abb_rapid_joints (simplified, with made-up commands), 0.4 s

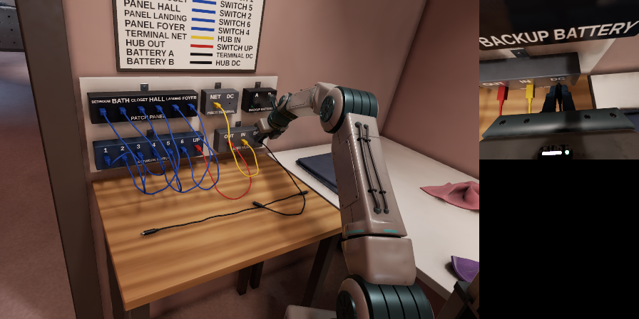R joints 83 48 7 64 18 34 -37, 260 -750 111, 36 -51 -78, -82 -57 -1, 11. Torso joints 404. Base. Camera 303 333 555, 2 -89 -45, -99 -8 11
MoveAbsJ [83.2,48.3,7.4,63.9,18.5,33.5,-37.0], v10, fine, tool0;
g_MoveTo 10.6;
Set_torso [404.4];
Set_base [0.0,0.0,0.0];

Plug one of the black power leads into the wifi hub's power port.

MoveAbsJ [82.2,50.8,6.9,59.5,18.2,34.5,-36.0], v50, fine, tool0;
g_MoveTo 0.0;
Set_base [0.0,-0.1,0.0];
